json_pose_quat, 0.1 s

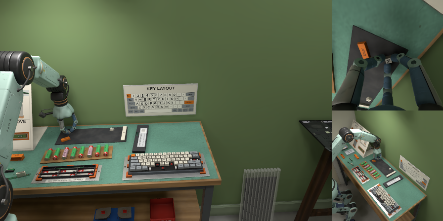R 547 106 20, 0 0 -100, 99 12 0, 15, tips 0 -14 147, 14 8 148, -14 8 148. Base. Camera -372 -505 716, 86 11 -50, 14 -99 1
{"arm": {"position": [0.547, 0.106, 0.020], "rotation": [0.000, -0.663, -0.748, 0.002], "gripper": 0.015, "thumb": [0.000, -0.014, 0.147], "index": [0.014, 0.008, 0.148], "middle": [-0.014, 0.008, 0.148]}, "base": [0.000, 0.000, 0.000]}

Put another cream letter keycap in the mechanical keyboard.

{"arm": {"position": [0.546, 0.107, 0.018], "rotation": [0.002, -0.663, -0.749, 0.002], "gripper": 0.000, "thumb": [0.000, -0.011, 0.146], "index": [0.009, 0.005, 0.145], "middle": [-0.008, 0.005, 0.145]}}
